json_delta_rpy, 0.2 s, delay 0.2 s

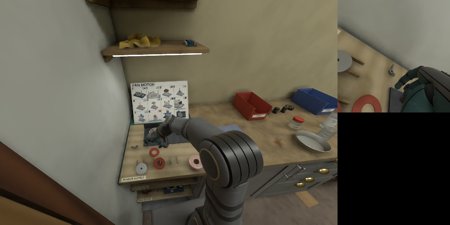R 437 146 74, 0 0 -100, 50 87 0, 42, tips 13 2 99, 13 77 99, 5 37 62. Base. Camera 24 142 625, 77 -15 -62, -20 -98 0

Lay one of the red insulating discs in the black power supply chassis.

{"arm": {"position": {"x": -0.4, "y": -0.2, "z": -17.1}}}
